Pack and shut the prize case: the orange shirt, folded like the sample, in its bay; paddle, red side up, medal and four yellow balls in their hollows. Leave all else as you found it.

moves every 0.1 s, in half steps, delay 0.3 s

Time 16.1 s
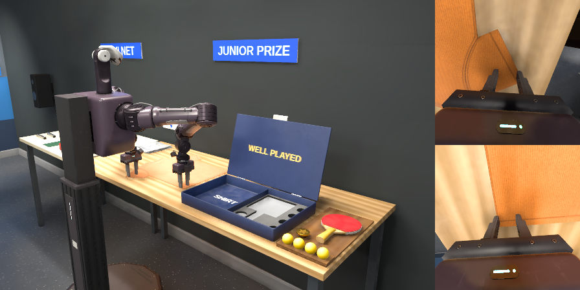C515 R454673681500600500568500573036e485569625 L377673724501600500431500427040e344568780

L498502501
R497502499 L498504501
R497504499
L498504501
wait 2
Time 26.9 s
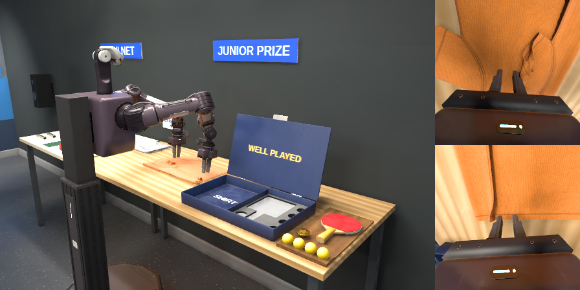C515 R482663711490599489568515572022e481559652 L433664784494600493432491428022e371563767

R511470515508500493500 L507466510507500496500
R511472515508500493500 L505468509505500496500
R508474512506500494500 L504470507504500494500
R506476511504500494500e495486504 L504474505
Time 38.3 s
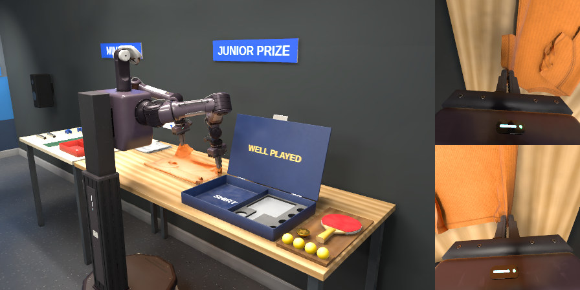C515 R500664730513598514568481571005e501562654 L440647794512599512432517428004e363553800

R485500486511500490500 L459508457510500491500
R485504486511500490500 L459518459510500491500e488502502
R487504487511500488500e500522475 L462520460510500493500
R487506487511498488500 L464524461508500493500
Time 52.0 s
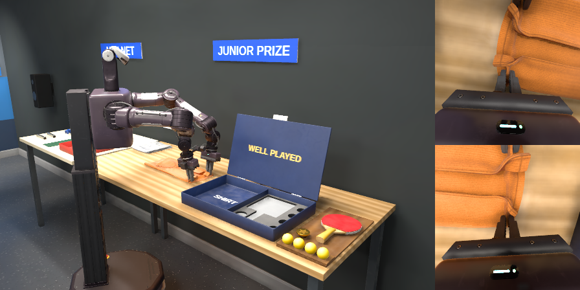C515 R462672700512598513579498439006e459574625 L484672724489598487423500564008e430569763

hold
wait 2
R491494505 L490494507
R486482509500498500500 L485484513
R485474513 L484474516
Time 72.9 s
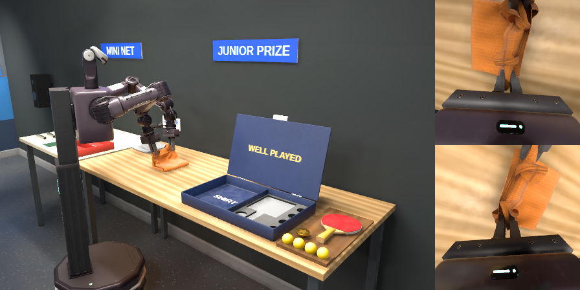C515 R404655764523597502591479464008e424553710 L425655787503596473427520565010e358556830

R515476481501500502500e499460477 L513476483
R515474482501500504500e504466467 L513474483503500503500
R513472483503500503500 L516472484503500503500
R515470482503500503500 L517470482503500503500
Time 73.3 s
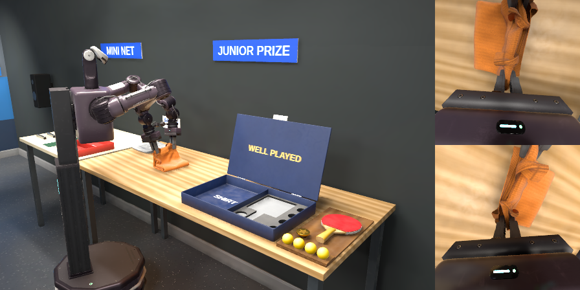C515 R407651761524597502591479464008e424548706 L428651784500597477426515565010e363553825

R517468482503500503500 L519468479503500503500
R519468479504500505500 L519468479503500503500
R519468479504500505500 L519466479505500503500
R518466477503500503500 L519464479506500504500
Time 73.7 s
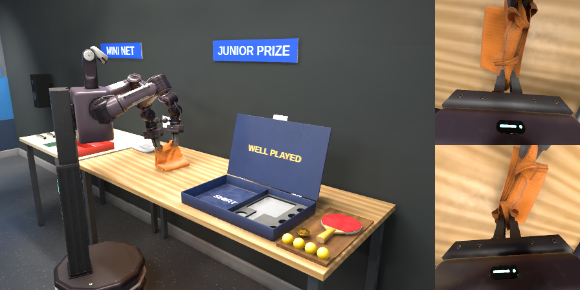C515 R410645758521598504591482464008e426543697 L432645781497598479426512566010e367551820

R520462477503500503500 L520462479504500505500
R524460476504500505500 L522460476504500505500
R525460473504502507500 L523460474506500504500
R524458471506502506500e497488434 L524458471506500506500
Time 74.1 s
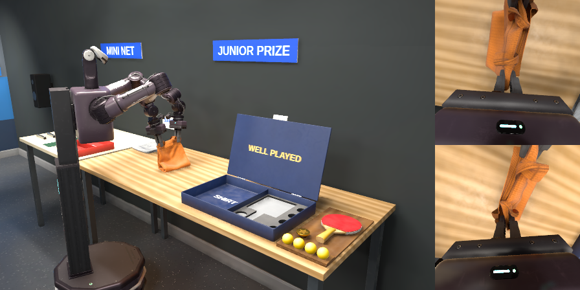C515 R415637753518598507592485463008e427540685 L437637776494598482425508566010e371547811

R524458471506502506500 L524456471506500506500
R519456475504502505500 L519458475506500504500
R512456479503504503500 L513458481503500503500
R505458488 L501458491503500501500
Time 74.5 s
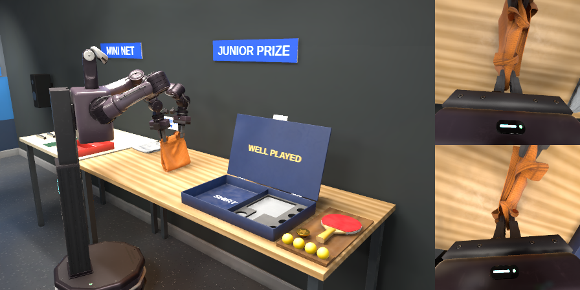C515 R421628747514598512592492462008e427538671 L443628770490598486425502566010e376544797

R498460494501498502500e484474484 L493458498502496499500e493474479
R492458496501494502500e477464487 L484458503500492500500e486468496
R492458494500490500500e481472485 L478458505500488500500e485472505
R491460492500486500500 L476460504500484500500e481474512
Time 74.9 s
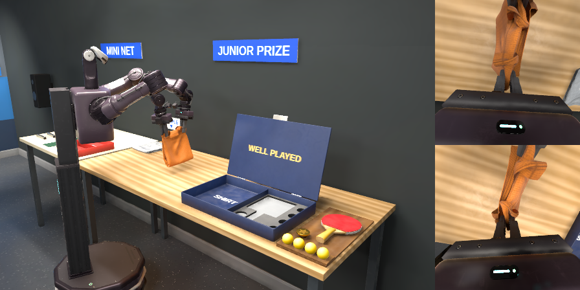C515 R423619744512598513592494461008e424534663 L445619767489599488424499565010e376539789

R493464492498484501500 L476464504500480500500e480474515
R493470492498484501500 L474472504500480500500e480480521
R492478494501482502500 L473478507500480500500e481484525
R490484495501482502500 L471484507498480501500e480484528
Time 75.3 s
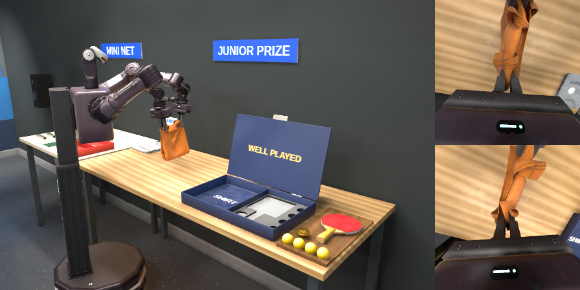C515 R422611742511598514595494470008e420530659 L441610768490599486417500556010e371532793

R489488497500482500500 L469488508498480501500
R485492501500482500500 L465490509500480500500
R484492503500480500500 L463492514501478502500
R483492506500478500500 L459492515501476502500e471494539
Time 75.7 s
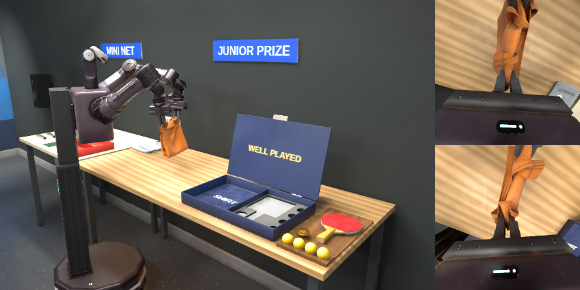C515 R421607741508598516598495483008e419529656 L435607769492599485410500543010e366528800

R481492506500478500500 L458492514500476500500e464488537
R481492506498478501500 L456492514500478500500e464492539
R482492508500478500500 L456492514500478500500e467500540
R482494510500478500500 L458494514500476500500e469506540
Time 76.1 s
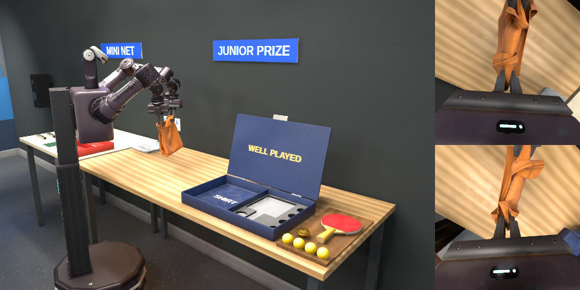C515 R418605742505598517600495499008e419529655 L427605772495599484404499527010e358526810

R482496508500480500500 L460496513500476500500e470508537
R483498507500480500500 L461496510500478500500e471506533
R485498507500480500500 L463498508500480500500
R487498506500480500500 L465498507500480500500
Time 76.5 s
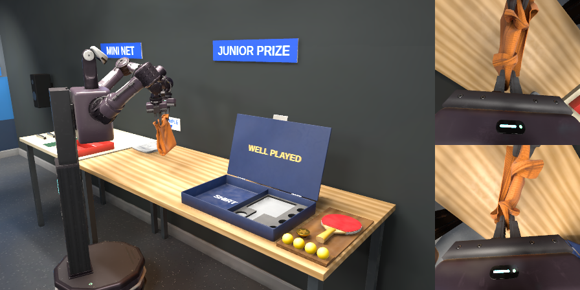C515 R414604744503598518599495515008e418528657 L418604775498599483400500510010e351527819

R487498504500482500500 L466498507500480500500e473500519
R487498504500482500500 L468498504498480501500e470490512
R487498504500482500500 L468498504498482501500e473494513
R489500506500484500500 L468498504500482500500
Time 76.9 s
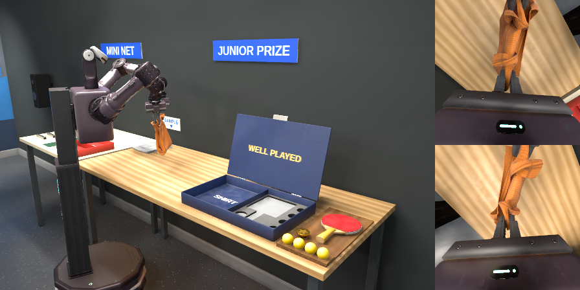C515 R412604745500598518596495529008e419528658 L411604777501599483400500495010e344528825

R489500506500484500500 L470500504500482500500
R489498506500484500500 L473500502500482500500
R491498505500484500500 L473498502500484500500
R491500505498486501500 L473498500500484500500
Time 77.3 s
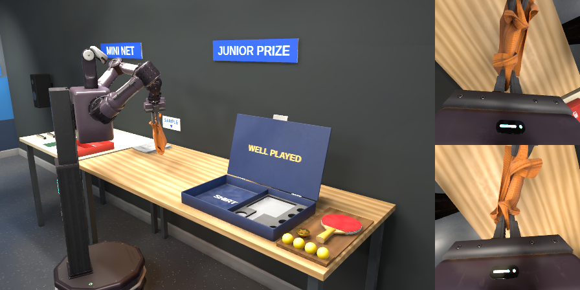C515 R409604747498598518591495541008e419527659 L404604778503598483402500481010e337528829

R490500503498486501500 L475498500500484500500
R491498505500486500500 L477498501500486500500
R491498505500488500500 L477498501500486500500
R490498503500488500500 L479498499501486502500
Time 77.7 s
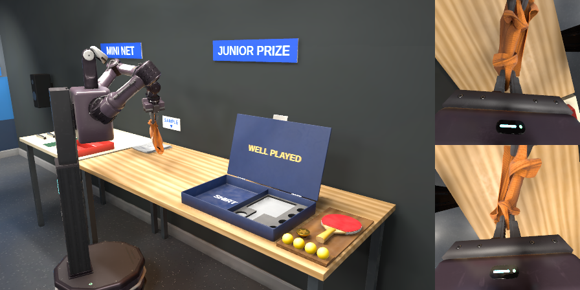C515 R408604748495599516586496551008e419526661 L399604778505598483405500469010e333529832

R492500502500488500500 L480500498501488502500
R492500502500490500500 L480500498500490500500
R492500502500490500500 L483498499500490500500
R492498502500490500500 L483498499500490500500
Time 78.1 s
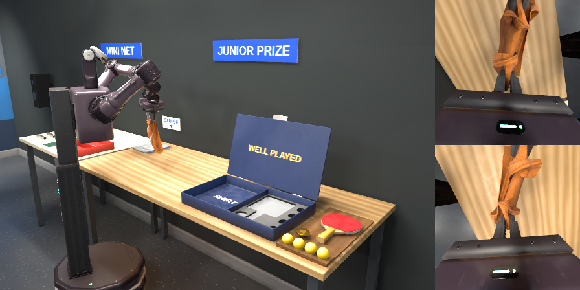C515 R406604749494598516581496558008e419526663 L395604778506599484408499460010e330530834

R494498502500492500500 L485498499500490500500
hold
hold
hold
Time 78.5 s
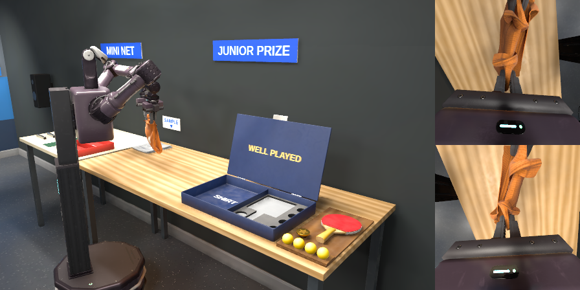C515 R405604750492598516577496564008e419526664 L392604779507599485411499454010e327531835

hold
hold
hold
hold
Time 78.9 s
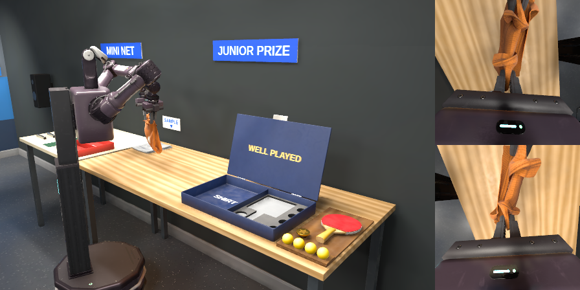C515 R405604750492598516577496564008e419526664 L391604778507599485412499453010e327531835

hold
B500496501
B500491502
B499485504
B499480505
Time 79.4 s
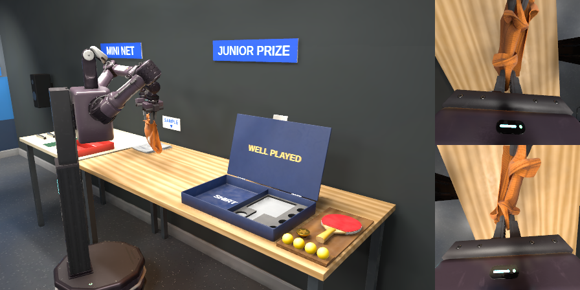C515 R405604750492599515577496564008e419526664 L391604778507599484412499453010e327531835

B499475506
B499471507
B498466508
B498461509
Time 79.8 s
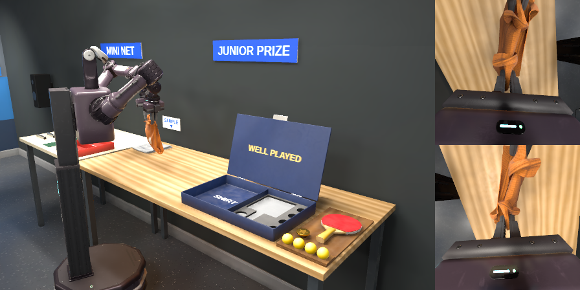C515 R408604743492598515576496565008e423526657 L394604772507599485412499452010e329531827

B498457511
B498454512
B498450512
B498445513
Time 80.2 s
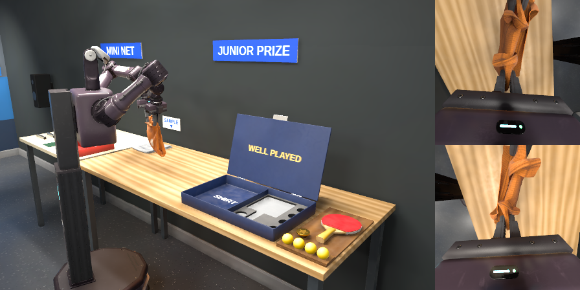C515 R414604731492599515574496567008e432526645 L399604759508599485414499450010e333531812

L499498496500498500500 B498442514
L501498496 B498440515
B498437515
B498435516
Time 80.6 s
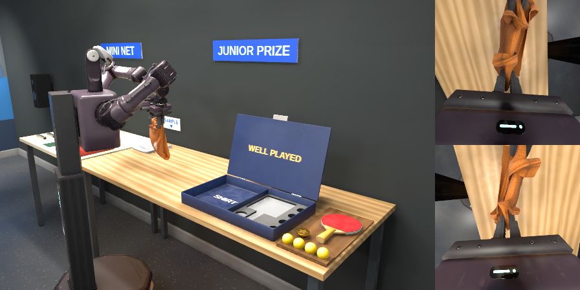C515 R424604713491598515571496570008e445526628 L407604740509599485416499446010e339531791

B498434517
B498432517
B497431517
B497431517
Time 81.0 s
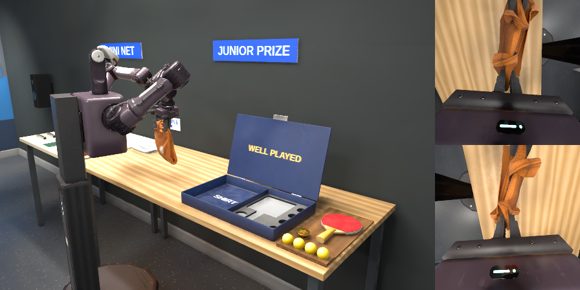C515 R436604692490598514568496574008e461526609 L418604719509599486419499442010e347531766

B498431517
B498431517
B498431517
B498432516
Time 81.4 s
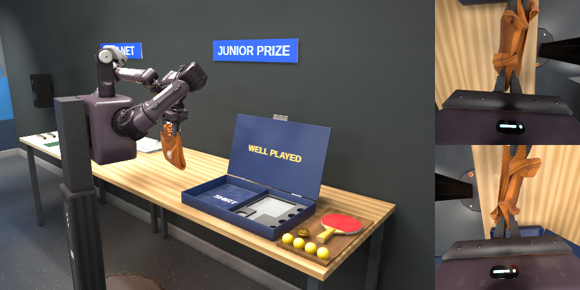C515 R450604670490598514564496577008e479526589 L431604696510599486422499437010e357531740

B498434516
B497436516
B497438515
B498441515
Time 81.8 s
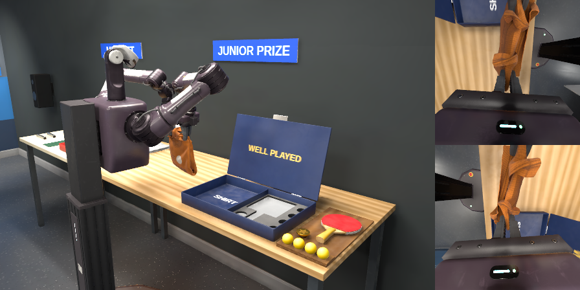C515 R465604650489598513560496580008e499526570 L445604674511599487425499434010e369531715

B498444514
L498500501 B498446513
B498450512
B498454511
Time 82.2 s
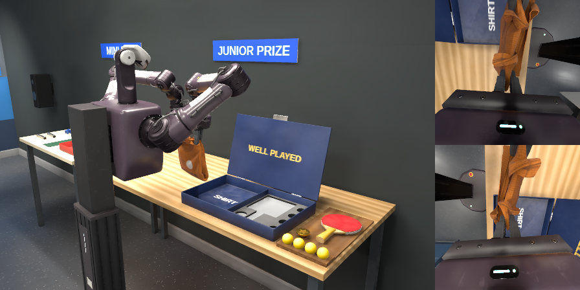C515 R479604632488598513556496583008e516526554 L458604656511599487428499430010e380531693

B498458510
B499462510
B499467509
B499472507
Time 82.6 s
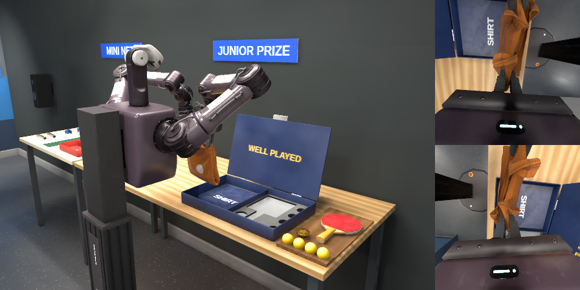C515 R491604619488598513553496585008e531526542 L469604642512599488431499428010e390531676

B499477505
B499482504
B499487503
B500492502
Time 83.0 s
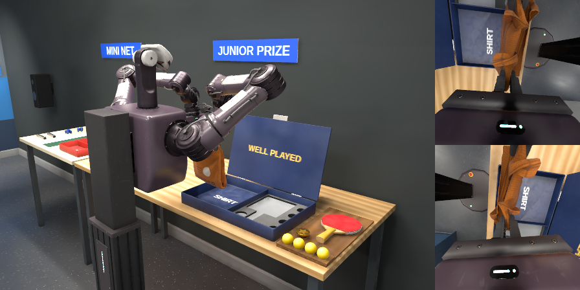C515 R498604611487598512551496586008e540526535 L476604633512599488432499426010e396531666

hold
hold
hold
hold
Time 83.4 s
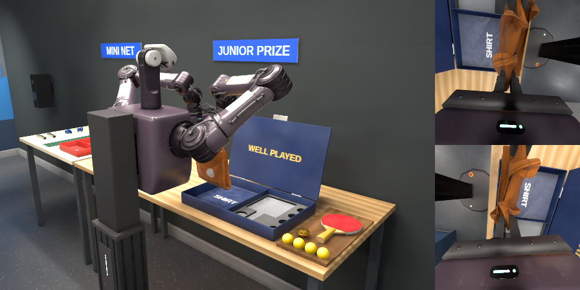C515 R501604609487598512550496586008e543526533 L478604631512599488433499426010e398531663

hold
hold
hold
hold
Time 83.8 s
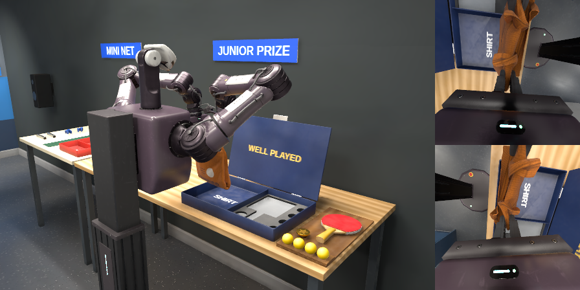C515 R500604609488598512550496586008e542526533 L478604631512599488433499426010e398531663

hold
L497500497
R498506494500498500500 L496506493500498500500
R495512491 L494512489499496498500
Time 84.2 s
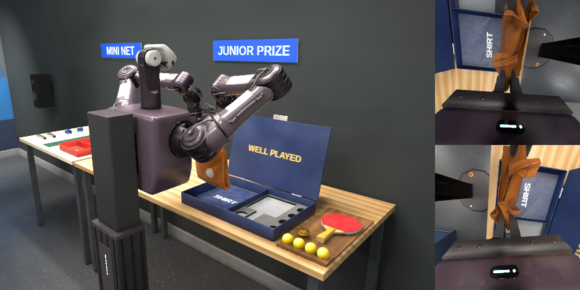C515 R500604609488598512550496586008e542526533 L478604631512599488433499426010e398531663

R494514489 L494514487
R492516488 L490516489
R490518489 L491518490
R490520489500500500500 L490520489
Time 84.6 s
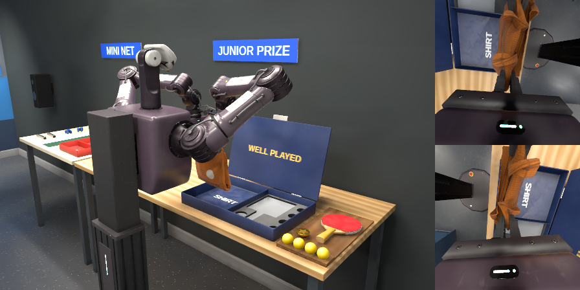C515 R500606608487598512550496587008e543527533 L477607630513598488434499425010e397533664

R490524489 L490522489
R490526489 L490524489
R489526487500500500500 L490526489
R490526489500502500500 L490528489
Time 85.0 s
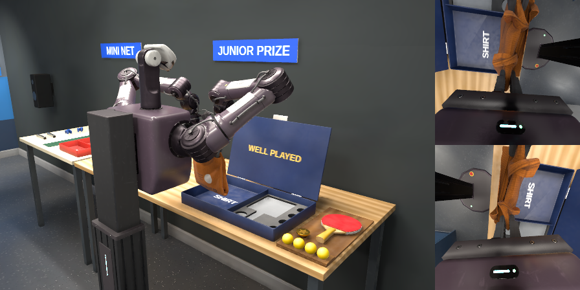C515 R498611606487598512550496586008e545529534 L475611628513598488434499425010e397535665

R490528489 L490528489
R490530489 L487528487
R489530487500500500500e503508510 L490530489e508506504
R490530489e501506510 L491532490
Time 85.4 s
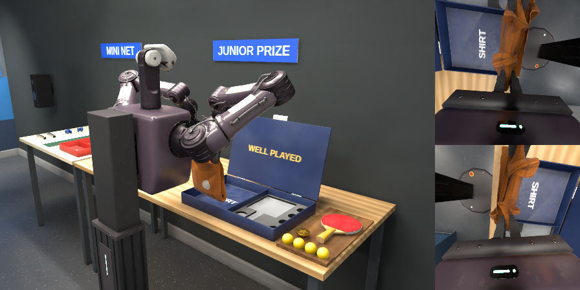C515 R496618604487598512551496586008e546531535 L473618626513598488434499425010e398537667

R493532492500502500500 L493532492
R499534496 L497532497
R506530504 L506528506
R513524513 L513524513
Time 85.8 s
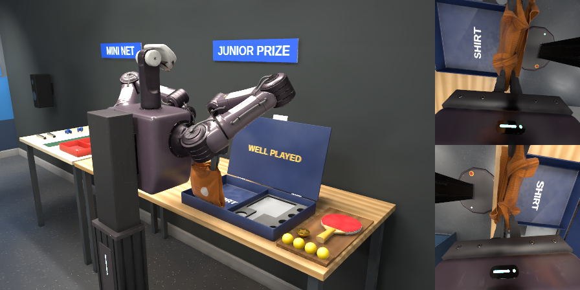C515 R494625602487598512552496585008e547534538 L471625624513598488434499425010e399540668

R518516517498500501500 L518518517501500502500
R521512520497502503500 L519512521499500503500
R522510522497502503500 L522510522497498503500
R522510522497500503500 L522510522
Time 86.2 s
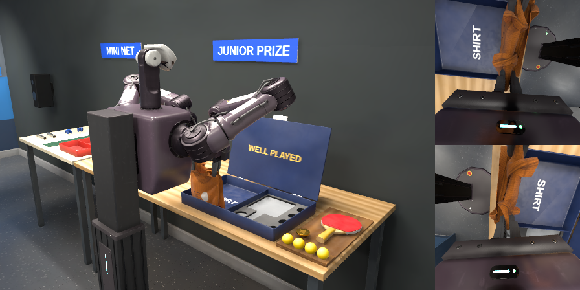C515 R497631605487598511552497585008e548537541 L474631627512598488434499425010e402542669

R521512520 L520510523498500501500e516500499
R519512519498502501500 L519512519498500501500
R516514516498502501500 L518512517
R516514516e497504516 L516514516499498503500
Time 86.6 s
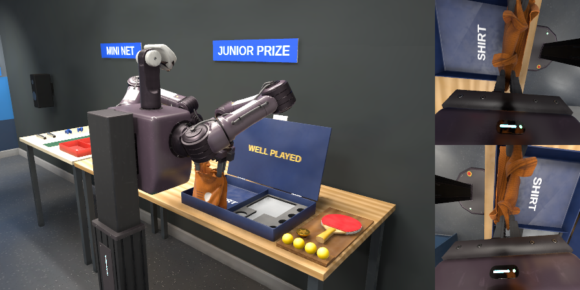C515 R502633610485598509553500585008e548539543 L479633632510598485434496425010e406543669

R516512516499500503500e496504514 L513514515
R515512514 L513512515
R512512511498502501500 L513512513498500501500
R510512511 L510512511
